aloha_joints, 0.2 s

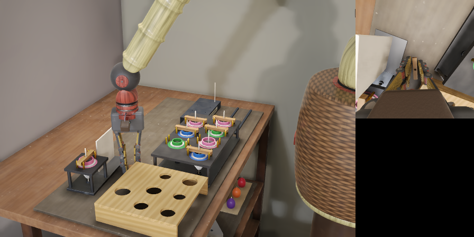R joints -17 47 36 65 0 32 80, 654 191 31, 0 0 -100, -89 -45 1, 22. Torso joints 419. Base. Camera 89 1158 687, 36 -84 -41, -92 -39 0
[-0.297, 0.819, 0.626, 1.131, -0.002, 0.564, 1.398, 0.16, 0.419, 0.000, 0.000, 0.000]

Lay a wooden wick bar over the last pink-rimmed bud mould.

[-0.300, 0.817, 0.628, 1.133, -0.001, 0.563, 1.402, 0.21, 0.419, 0.000, 0.000, 0.000]
